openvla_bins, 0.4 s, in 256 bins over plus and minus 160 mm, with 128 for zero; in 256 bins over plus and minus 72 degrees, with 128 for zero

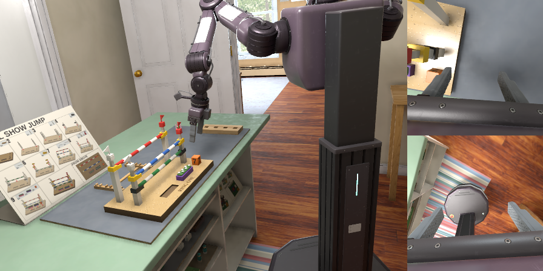R 516 -347 1586, 12 93 34, 98 -16 10, 110. L -29 -3 1323, -11 91 41, 31 -36 88, 79. Base. Camera 1379, -11 -93 -34

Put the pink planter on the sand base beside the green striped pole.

128 128 128 128 128 128 255 119 100 209 125 118 117 220 128 128 128
